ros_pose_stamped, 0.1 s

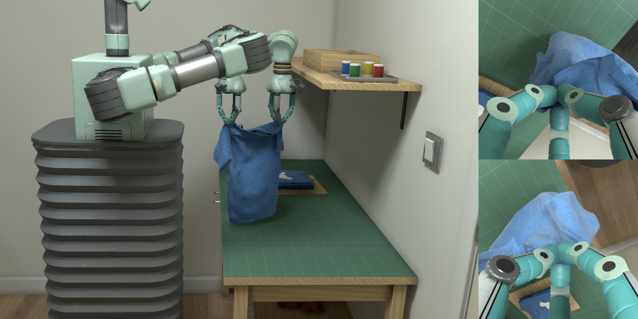R 347 158 370, 0 0 -100, -55 84 0, 0, tips 0 -5 147, 6 2 148, -8 6 146. L 509 175 370, 0 0 -100, -45 -89 0, 2, tips 0 7 147, 5 -6 147, -11 -5 146. Base. Camera 277 -1345 672, 6 96 -28, 100 -6 3
right_pose: {position: {x: 0.3466, y: 0.1580, z: 0.3696}, orientation: {x: -0.286, y: 0.958, z: -0.001, w: 0.000}}
right_gripper: {position: 0.0000}
right_thumb: {thumb_x: 0.0000, thumb_y: -0.0054, thumb_z: 0.1473}
right_index: {index_x: 0.0064, index_y: 0.0024, index_z: 0.1482}
right_middle: {middle_x: -0.0075, middle_y: 0.0064, middle_z: 0.1459}
left_pose: {position: {x: 0.5089, y: 0.1753, z: 0.3700}, orientation: {x: -0.973, y: 0.232, z: 0.000, w: 0.001}}
left_gripper: {position: 0.0015}
left_thumb: {thumb_x: 0.0000, thumb_y: 0.0065, thumb_z: 0.1472}
left_index: {index_x: 0.0054, index_y: -0.0057, index_z: 0.1474}
left_middle: {middle_x: -0.0108, middle_y: -0.0049, middle_z: 0.1455}
base: {forward: 0.0000, left: 0.0000, turn_left: 0.000}

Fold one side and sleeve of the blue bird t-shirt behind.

right_pose: {position: {x: 0.3469, y: 0.1839, z: 0.3703}, orientation: {x: -0.285, y: 0.958, z: 0.000, w: 0.001}}
right_gripper: {position: 0.0367}
right_thumb: {thumb_x: 0.0000, thumb_y: 0.0211, thumb_z: 0.1280}
right_index: {index_x: -0.0283, index_y: -0.0164, index_z: 0.1171}
right_middle: {middle_x: 0.0220, middle_y: -0.0128, middle_z: 0.1210}
left_pose: {position: {x: 0.5091, y: 0.2023, z: 0.3704}, orientation: {x: -0.973, y: 0.232, z: 0.001, w: 0.001}}
left_gripper: {position: 0.0323}
left_thumb: {thumb_x: 0.0000, thumb_y: -0.0204, thumb_z: 0.1290}
left_index: {index_x: -0.0254, index_y: 0.0152, index_z: 0.1184}
left_middle: {middle_x: 0.0198, middle_y: 0.0108, middle_z: 0.1220}
